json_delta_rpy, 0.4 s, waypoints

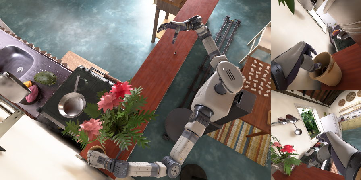R 503 -75 346, 13 94 -33, 92 1 39, 96, tips 15 -12 123, 21 106 124, 4 106 125, -13 107 122, -28 104 102. L 526 745 103, 49 16 -86, -85 -14 -51, 23, tips 15 -21 125, 15 -74 126, 6 -43 74, -10 -40 66, -21 -39 59. Base. Camera 293 646 1133, 21 -35 -91, -85 -52 0

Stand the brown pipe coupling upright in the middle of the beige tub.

{"left": {"position": {"x": -54.4, "y": -12.7, "z": 32.2}, "rotation": {"roll": 1.3, "pitch": -12.8, "yaw": 3.2}, "grip": 0.43, "thumb": {"thumb_x": 0.0, "thumb_y": 12.9, "thumb_z": -0.4}, "index": {"index_x": -0.2, "index_y": -12.3, "index_z": -0.4}, "middle": {"middle_x": 0.0, "middle_y": 0.1, "middle_z": 0.0}, "ring": {"ring_x": 0.0, "ring_y": -0.6, "ring_z": -0.3}, "little": {"little_x": 0.1, "little_y": -0.2, "little_z": 0.4}}, "base": {"forward": 0.0, "left": -0.7, "turn_left": 0.0}}
